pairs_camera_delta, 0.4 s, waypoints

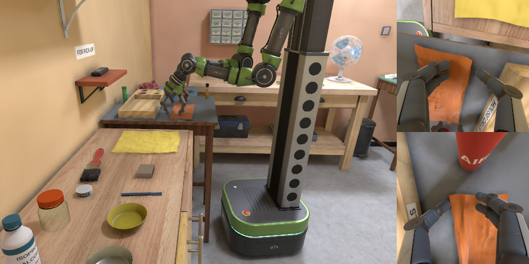R -114 -181 1502, 1 79 62, 100 0 -1, 46, tips 0 -32 146, 12 31 147, -12 31 147. L -122 -100 1310, -3 92 38, -100 0 -7, 46, tips 0 32 145, 12 -31 146, -12 -31 147. Base. Camera 1280, 2 -92 -38

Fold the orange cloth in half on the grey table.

R: position x=+0 y=+0 z=+0 grip=+1 thumb thumb_x=+0 thumb_y=-1 thumb_z=+0 index index_x=+0 index_y=+1 index_z=-1 middle middle_x=+0 middle_y=+0 middle_z=+0 | L: position x=+2 y=+0 z=+1 rotation rx=-0.1 ry=+0.8 rz=-2.0 grip=-1 thumb thumb_x=+0 thumb_y=+0 thumb_z=+0 index index_x=+0 index_y=+0 index_z=+1 middle middle_x=+0 middle_y=+0 middle_z=+0 | base forward=+0 left=+0 turn_left=+0.0
